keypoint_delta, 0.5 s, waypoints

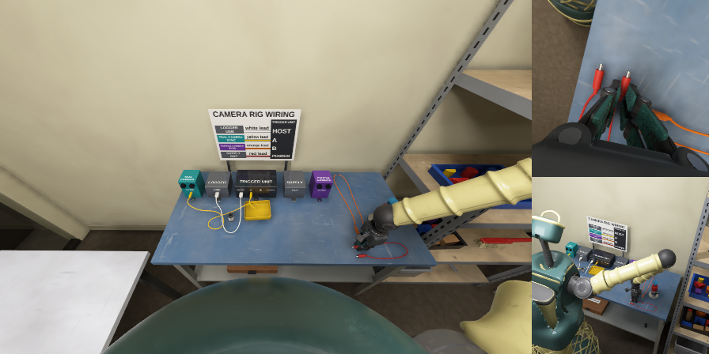R 421 762 326, 1 100 0, -9 0 100, 11. Base. Camera 780, 0 72 70, 100 0 0

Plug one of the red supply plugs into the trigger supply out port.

R480449503501501509505500498 B500500500
